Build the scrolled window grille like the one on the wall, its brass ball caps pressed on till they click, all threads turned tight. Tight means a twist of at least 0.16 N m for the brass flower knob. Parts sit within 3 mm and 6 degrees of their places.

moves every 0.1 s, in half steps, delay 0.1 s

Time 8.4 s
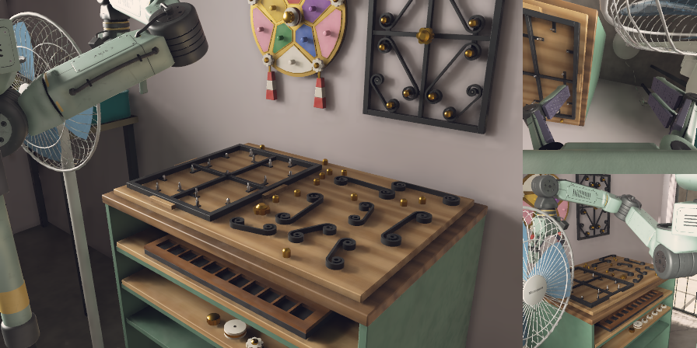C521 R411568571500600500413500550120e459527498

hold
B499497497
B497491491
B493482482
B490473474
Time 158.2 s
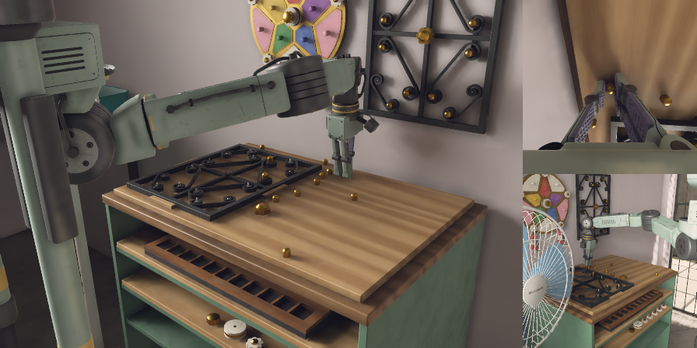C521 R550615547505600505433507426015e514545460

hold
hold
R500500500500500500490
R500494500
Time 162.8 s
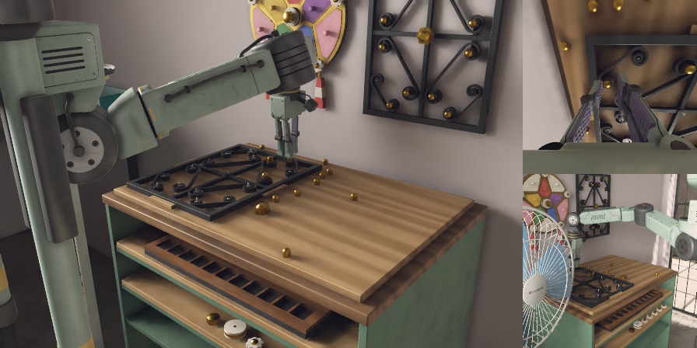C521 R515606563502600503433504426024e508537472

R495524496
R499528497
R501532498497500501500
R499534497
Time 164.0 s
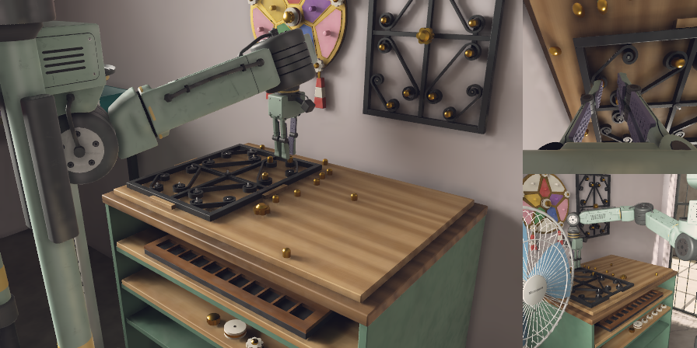C521 R515605561500600500425500434024e508535471

R540492474500576500500e504484478
R539496476500580500500e502484484
R538498478500582500500e501486485
R537500480500582500500e502490488
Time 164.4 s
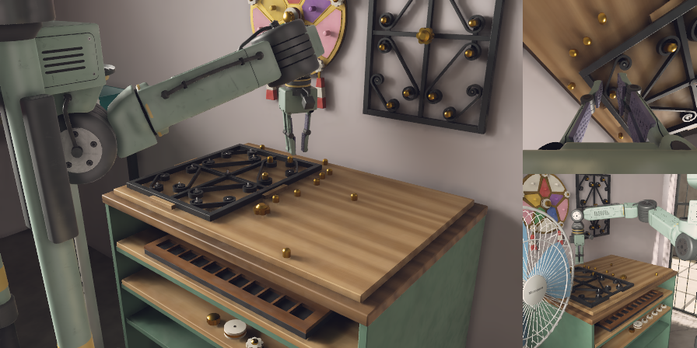C521 R522602556500600500402500480024e509532467

R539500481500582500500e501492492
R543502482500582500500e500494494
R545502483500576500500e500496496
R544506485500570500500e501500498
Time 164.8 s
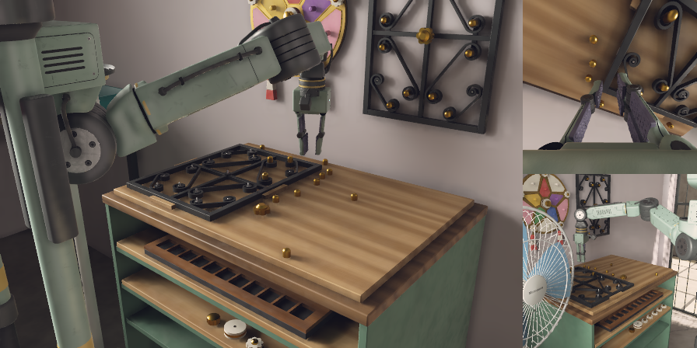C521 R530602552500600500407500538024e509531464

R540512490500558500500e502506501
R533518493500544500500e503510503
R520526497500526500500e503512503
R507528498500510500500
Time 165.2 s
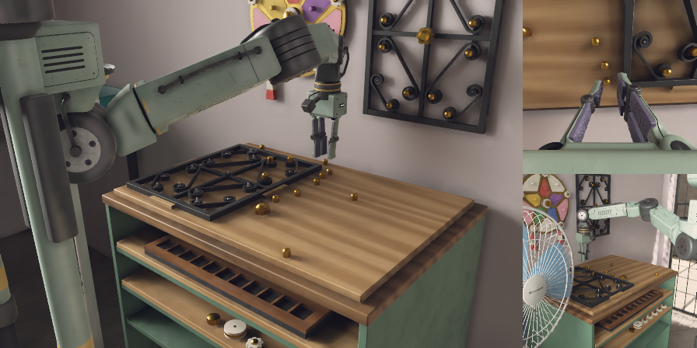C521 R539604549500600500432500573024e509531465

R500520500
R500510500
R500504500
hold
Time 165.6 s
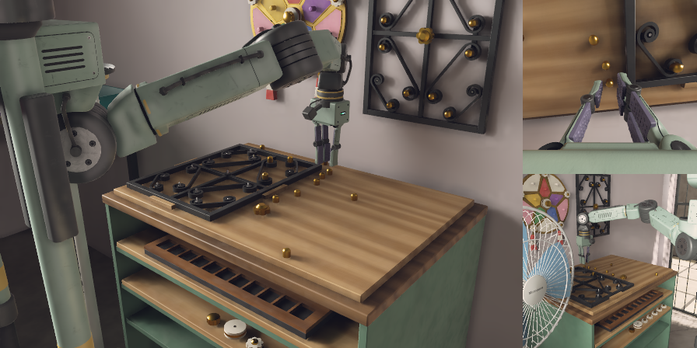C521 R539608549500600500435500576024e510533465

hold
hold
R502516501
R502530501
R502536501
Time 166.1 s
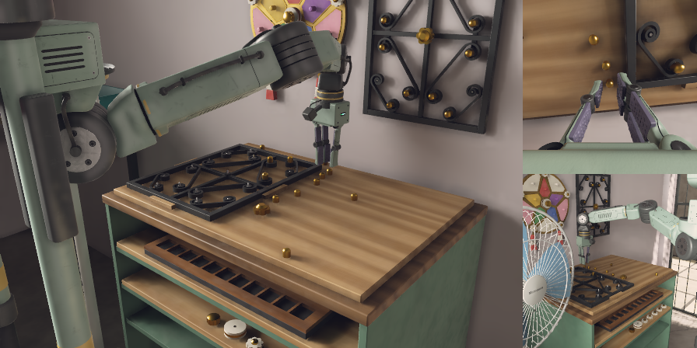C521 R540609549500600500435500576024e510534465

R500526500
R500514500
hold
hold
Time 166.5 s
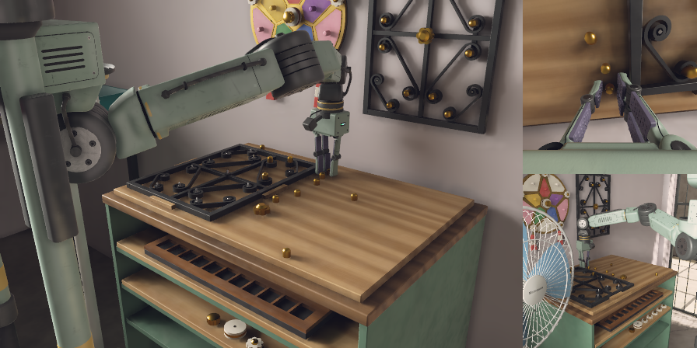C521 R540615549500600500435500576024e511537465

hold
R500500500500500500485
hold
hold
hold
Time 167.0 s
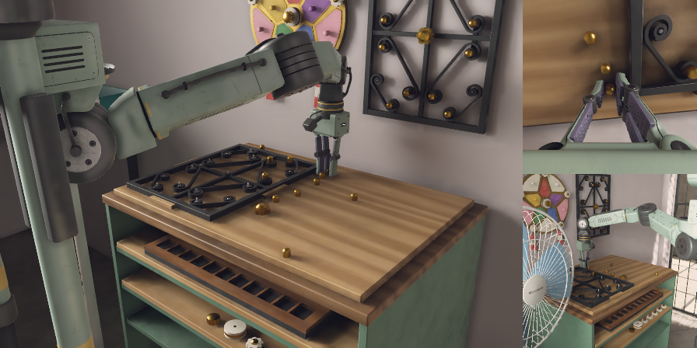C521 R540615549500600500435500576015e511537465

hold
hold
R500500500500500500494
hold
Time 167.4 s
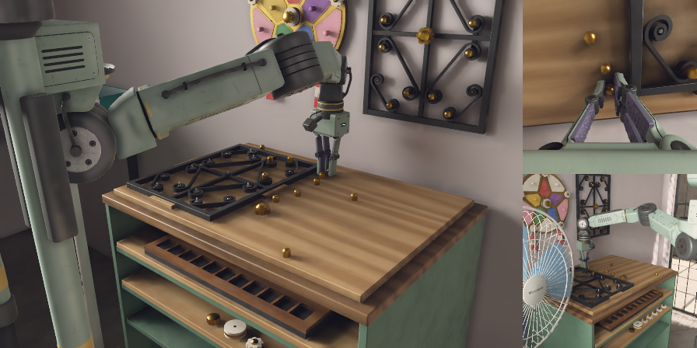C521 R540615549500600500435500576014e511537465

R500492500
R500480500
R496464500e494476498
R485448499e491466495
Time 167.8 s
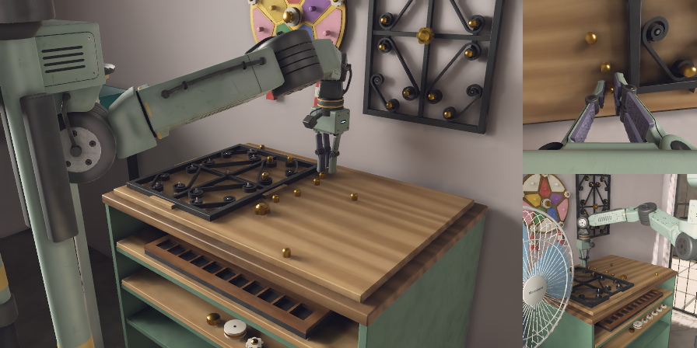C521 R540612549500600500435500576014e511537465

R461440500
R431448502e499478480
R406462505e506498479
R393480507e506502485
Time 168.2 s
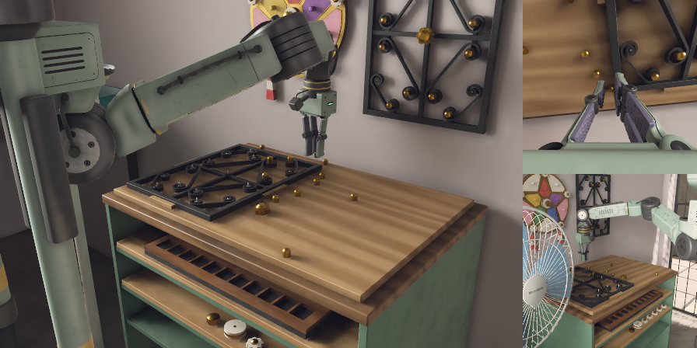C521 R532602549500600500435500576014e509530462

R388492507e506510496
R383498509e500506504
R383500509
R385500510e495504519
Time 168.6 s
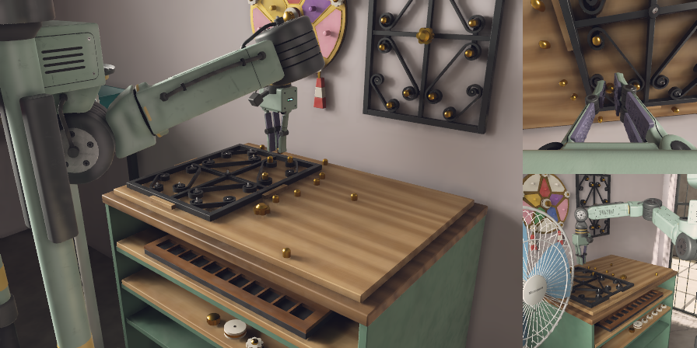C521 R506599551501600500435500576013e510531461

R385500510e496516526
R387500511e492510533
R384500512e483496540
R384500512e476490547
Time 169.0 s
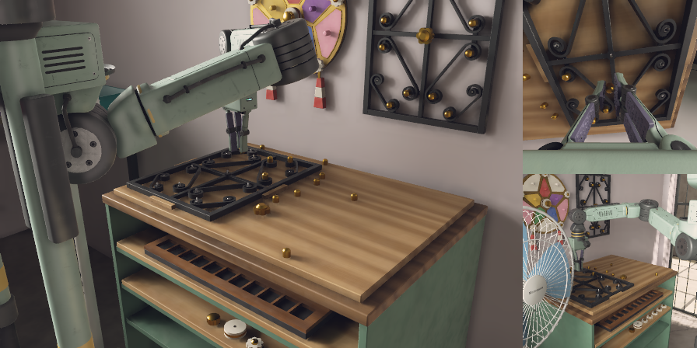C521 R481599553500600500435500576013e509532466

R388502513e473490550
R397504513
R413512510
R434526510
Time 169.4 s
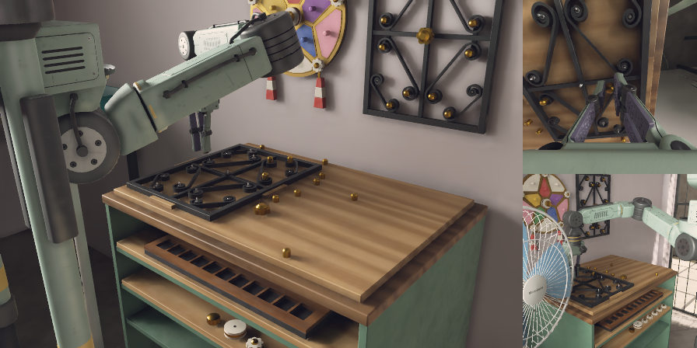C521 R458600556500600500435500576013e503530476

R461534507
R484532503
R496524500
R500516500
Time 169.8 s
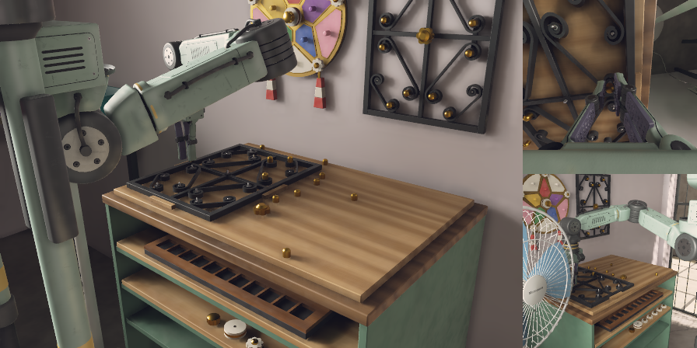C521 R451606557500600500435500576013e501533482

R502508501e500496500
R503504499
hold
hold
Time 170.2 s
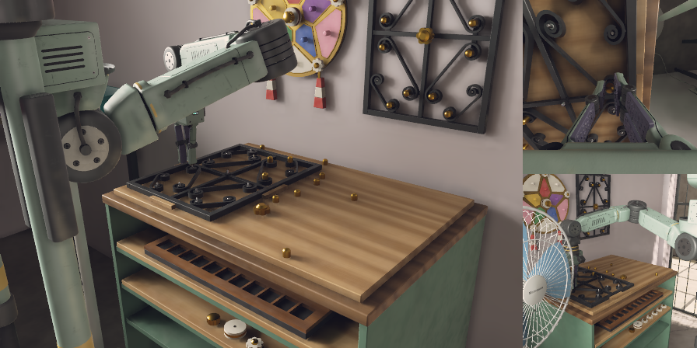C521 R451608557500600500435500576013e501533482

hold
R501502503
R504506501
R504510501
R504512501
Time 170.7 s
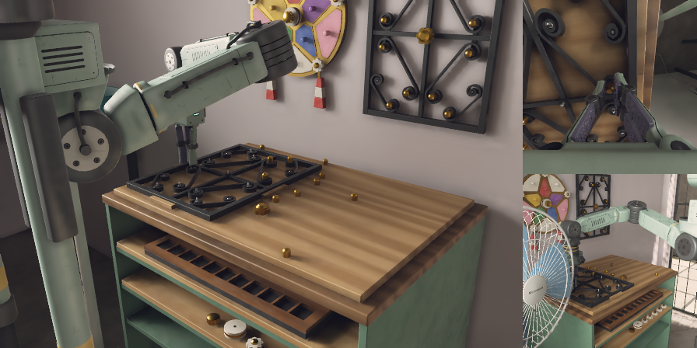C521 R452609557500600500435500576013e501534482

R504512501
R502510501
R502510501
hold
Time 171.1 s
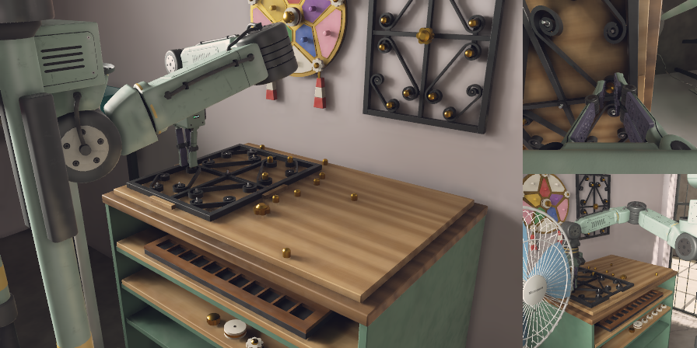C521 R452610557500600500435500576013e501535483

R502498501
hold
hold
hold
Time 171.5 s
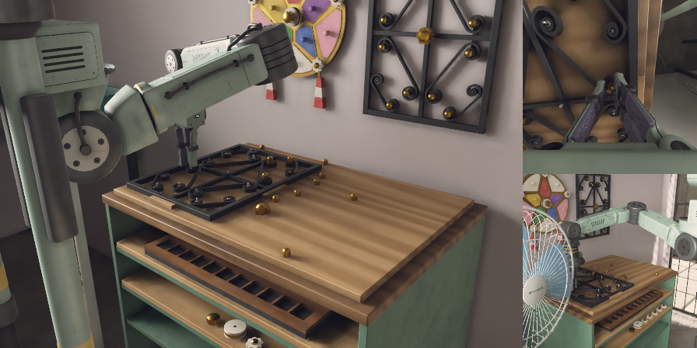C521 R452610557500600500435500576013e501535483

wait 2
R504498501
R506496502
R506494502
hold
R506498502
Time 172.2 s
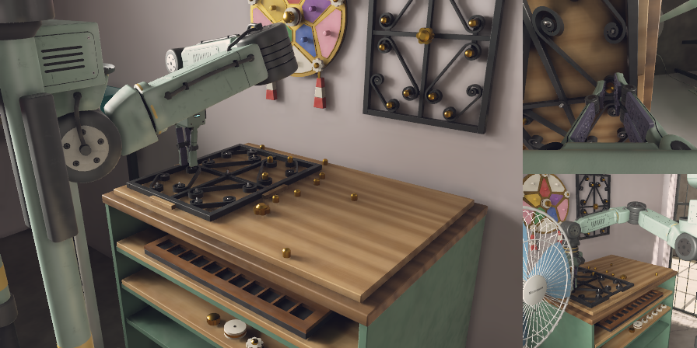C521 R452609557499600500435500576013e501535483

R506504502
R506508502
R506512502
R506512502
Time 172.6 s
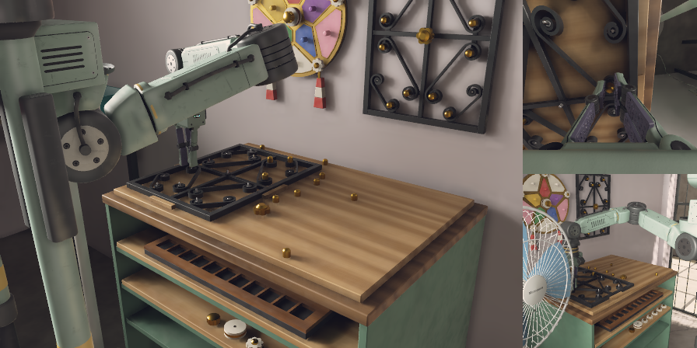C521 R452610557499600500435500576013e501535483

R502500501500500500500
R504498501
hold
hold
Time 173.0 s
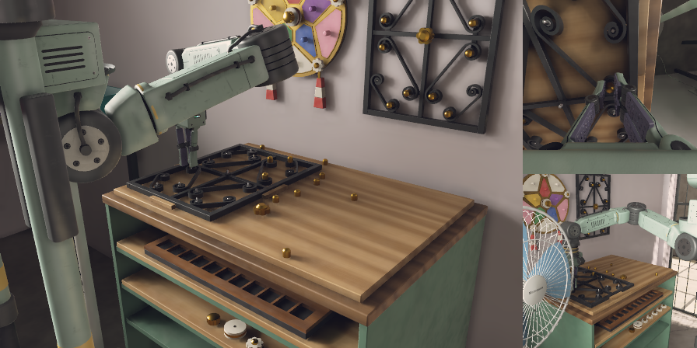C521 R452610557499600499435500576013e501535483

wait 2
R504498501
R506498502501502498500
R506502502
R506504502
R506506502501500498500
R506506502
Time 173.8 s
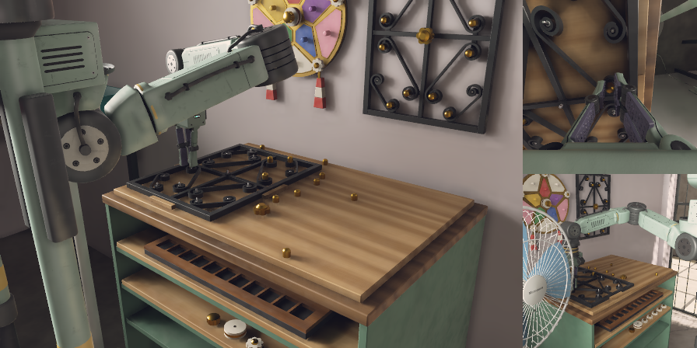C521 R452610557499600500435500576013e501535483

R506506502
hold
R504506501
R502506501
hold
R500506500
hold
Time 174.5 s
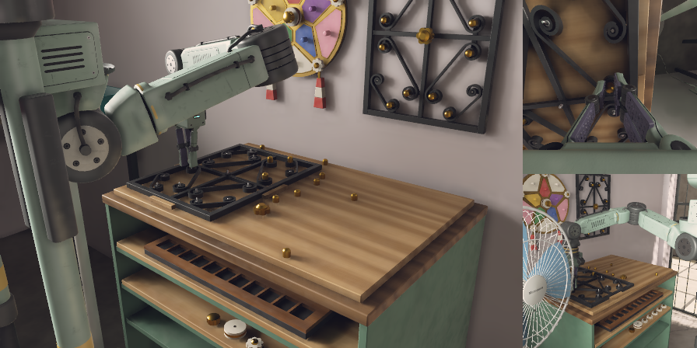C521 R452610557500600500435500576013e501535483

R502504501
R504504501
R504506500
R501506498
hold
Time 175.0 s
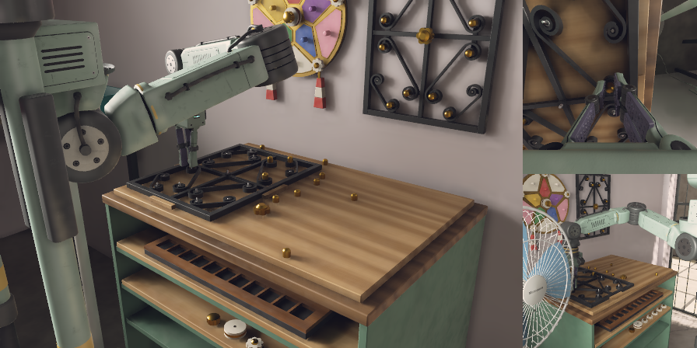C521 R452610557500600500435500576013e501535483

R502504501
R500504500
R499506502
R501506503
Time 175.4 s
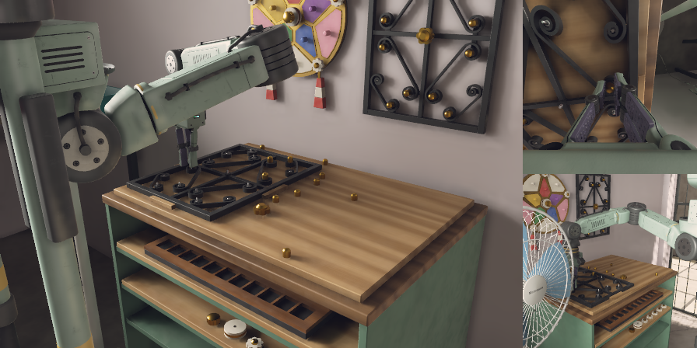C521 R452610557500600500435500576013e501535483

hold
R502506505
R503504503
R506506502
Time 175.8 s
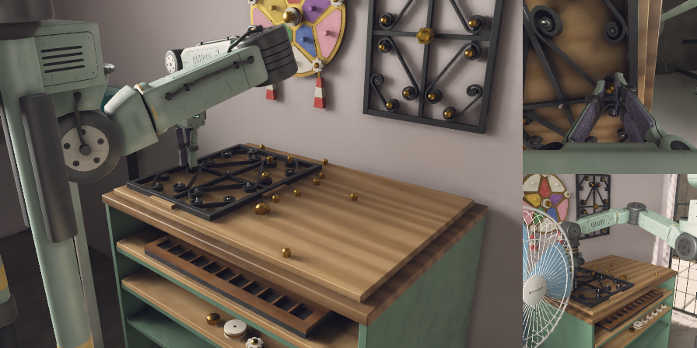C521 R452610557500600499435500576013e501536483

R507506503
hold
R506504500
hold
R505506498
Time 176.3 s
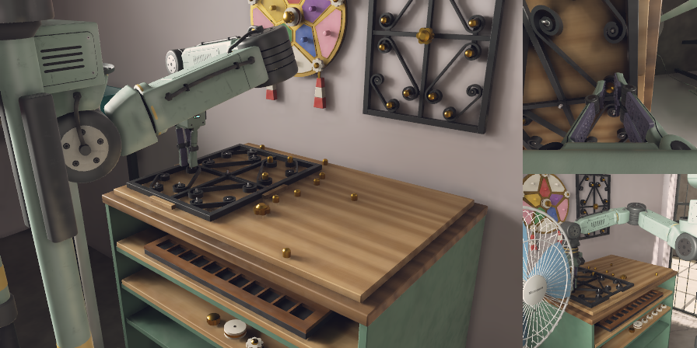C521 R452610557499600500435500576013e502536483

R503506497
R501504496
R501506498
R499506497
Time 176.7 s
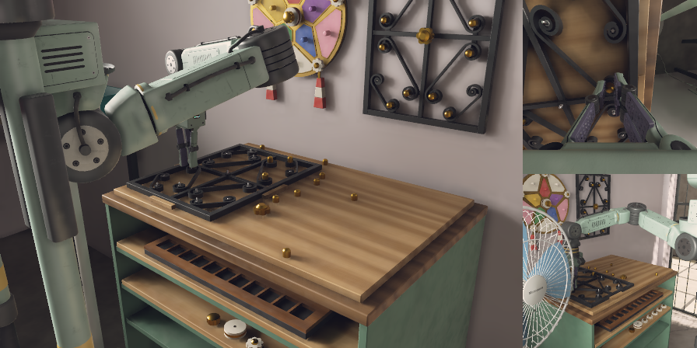C521 R452610557500600501435499576013e502536482

hold
hold
hold
R498506495
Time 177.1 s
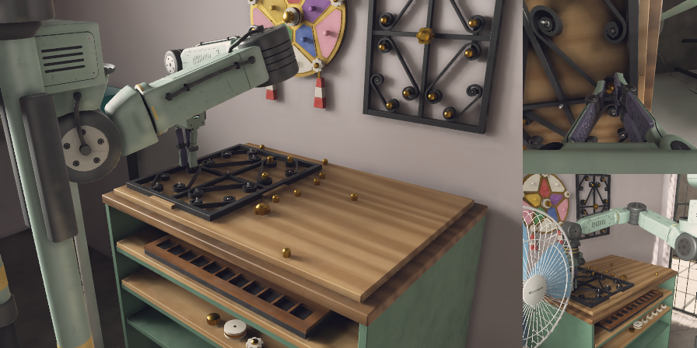C521 R452610557500600501435500576013e502536482

R496506494
R495504496
R493506495
R493506497
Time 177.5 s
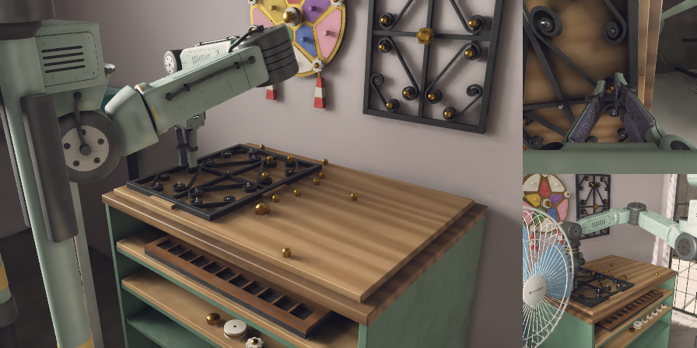C521 R452610557500600501435500576013e502536482

R491506496
R488506498
hold
R491506501499500502500
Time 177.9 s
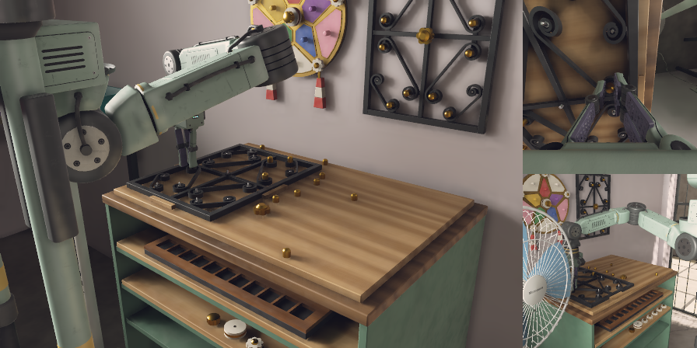C521 R451610557501600501436500576013e501535483

R496504500500500500500
R497506501501498498500
R497504501
R497502501500500500500
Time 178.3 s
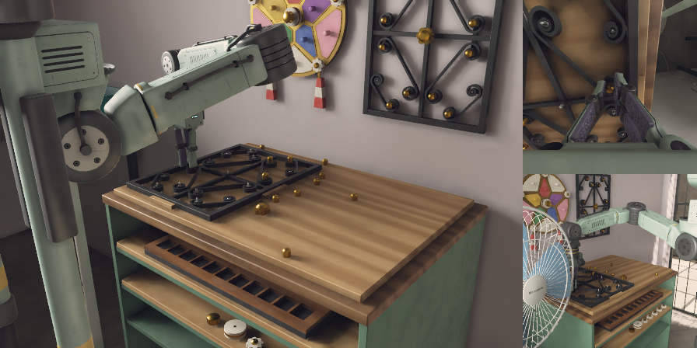C521 R451610557503600501435501576013e501535483

R500500500
R500498500
R501500498
R501502498
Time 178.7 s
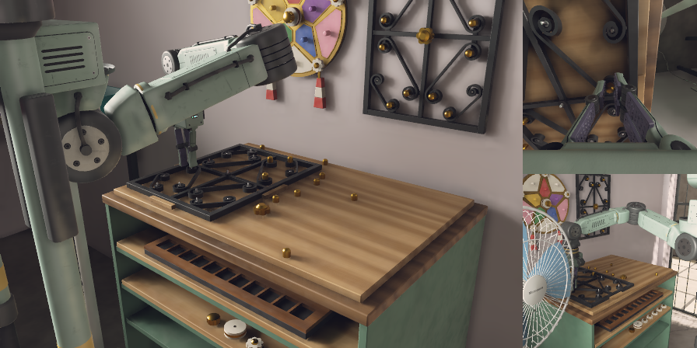C521 R451610557502600501435501576013e501535483

R501506498
R500506500
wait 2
R502506501
R501506503
R502506505
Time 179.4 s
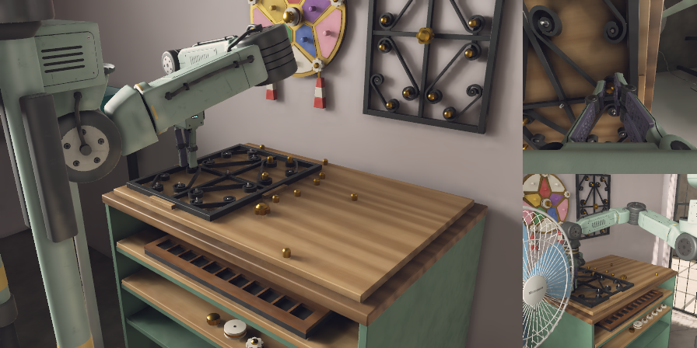C521 R452610557502600501435501576013e501535483

R503506503
R505506504
R506506507
R508506507
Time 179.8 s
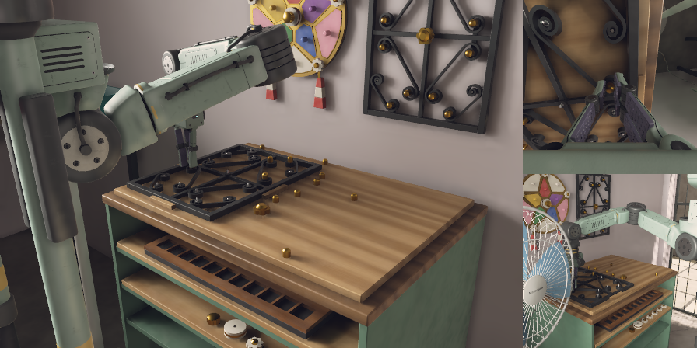C521 R452610557502600500435501576013e501536483

R511504506
R509504504
R506506500
R504506500501502498500
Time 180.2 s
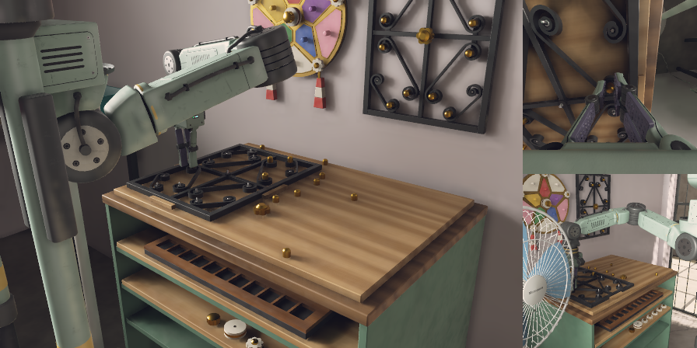C521 R452610557501600500435501576013e501536483

R503504499
R501500496
R499498497
hold
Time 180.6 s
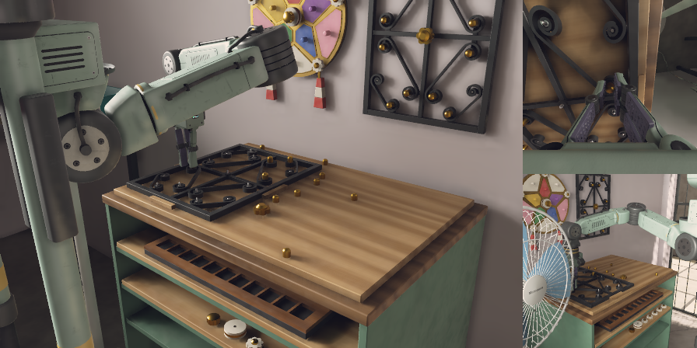C521 R452610557502600501436501577013e501536483

R499502497
R499504497
R499506497
R499508497
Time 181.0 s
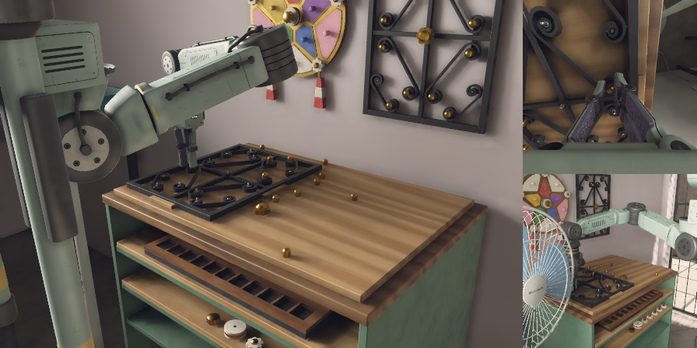C521 R451610557502600501436501577013e501536483

hold
R500506500
R501506498
R502506494
hold
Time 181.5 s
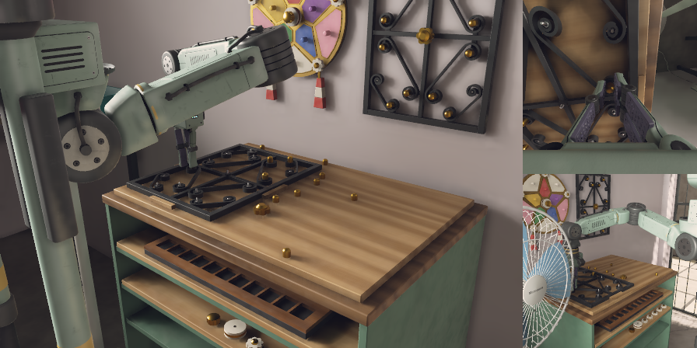C521 R451610557502600501436501577013e501536483

R504506495
R505506493
R505506491
R507506488
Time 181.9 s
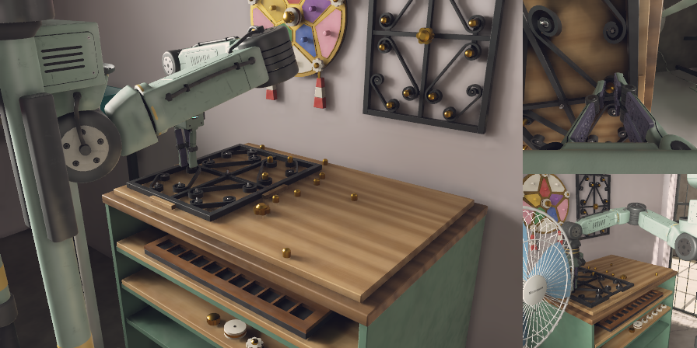C521 R452610557502600502436500576013e502536482

hold
R505502491
R504500495494500498500
R502500501494498498500
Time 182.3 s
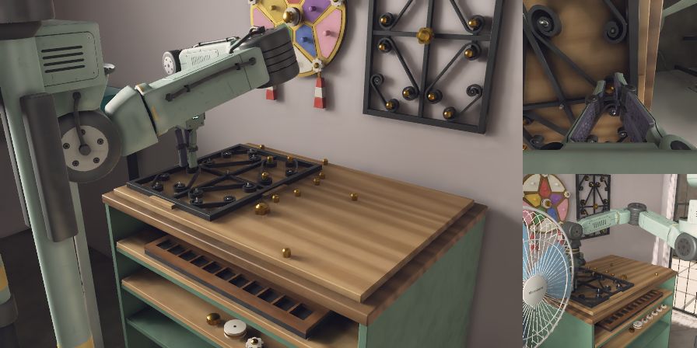C521 R452610557501600502435499576013e502536482

R501502503
R502504501
R502506501500498500500
R502508501
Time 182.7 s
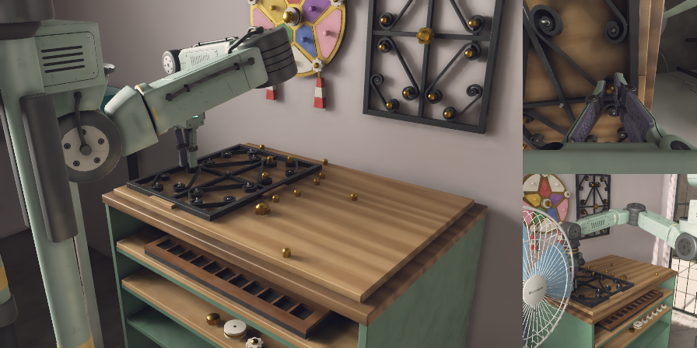C521 R452610557502600500435501576013e501536483

R502506501500500500500
R500506500
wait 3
R499506497
hold
R497506497
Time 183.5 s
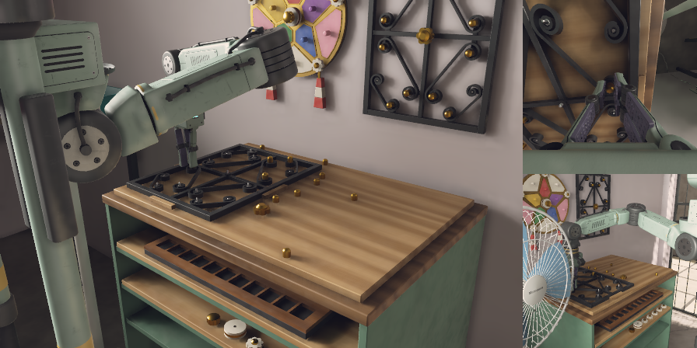C521 R452610557502600501434501575013e501536483

R497504497
R496506494
R494506493
R491506495
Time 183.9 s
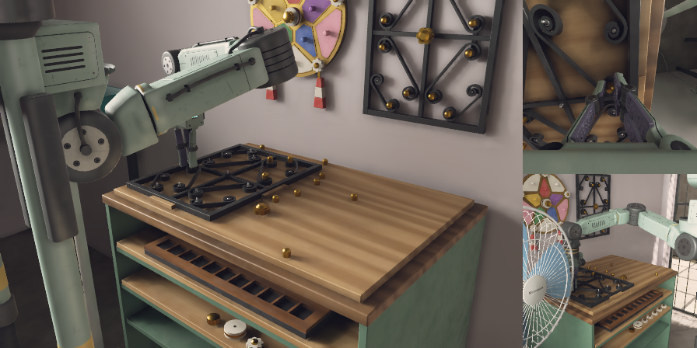C521 R451610557502600501434501575013e501536483

hold
R493506497
R494506498
R497506501
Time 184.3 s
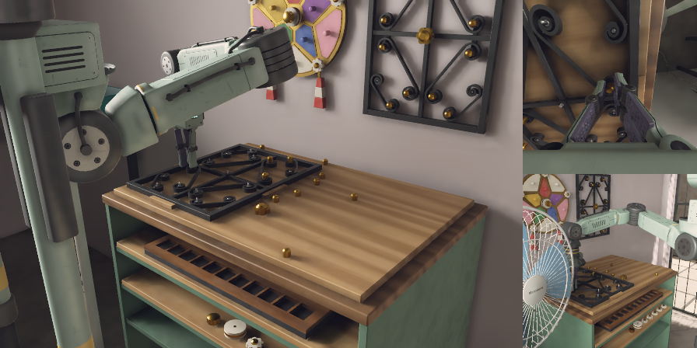C521 R451610557503600501435501576013e501536483

R499506502
R501506503
R501504503
R501506503
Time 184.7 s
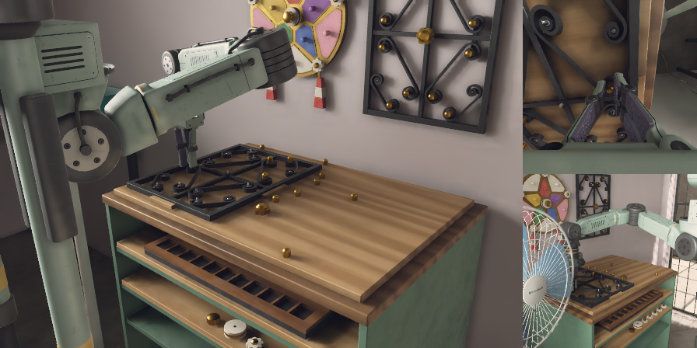C521 R451610557502600500434501575013e501537483

R502506501
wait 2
R499506502
R497506503
hold
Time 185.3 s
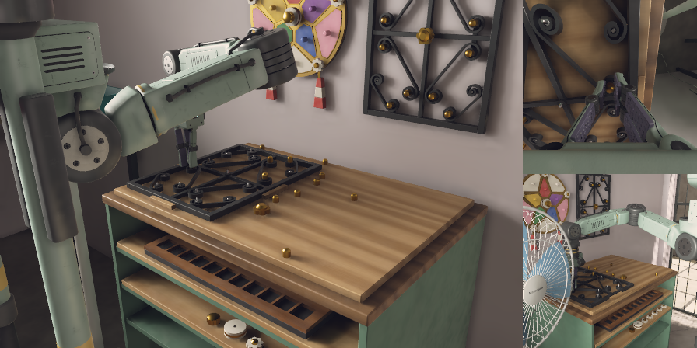C521 R452610557502600500434501575013e501537483

R496506505
R495504507
R493506508
R492506510
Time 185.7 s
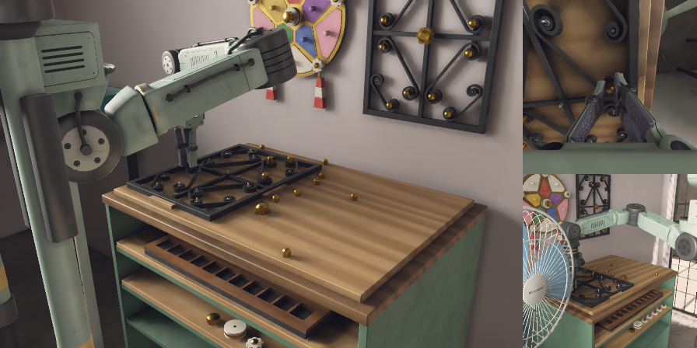C521 R451610557503600500434502575013e501537484

R494504511
R495500507
R497498503504502501500
R500498500
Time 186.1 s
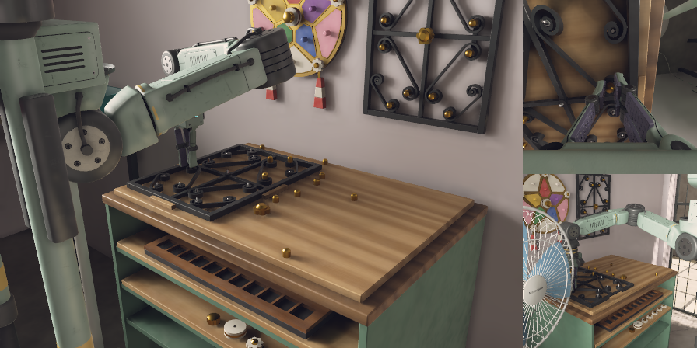C521 R451610557503600499435503576013e501537484

R501500498502502501500
R501504498
R501506498
R501508498
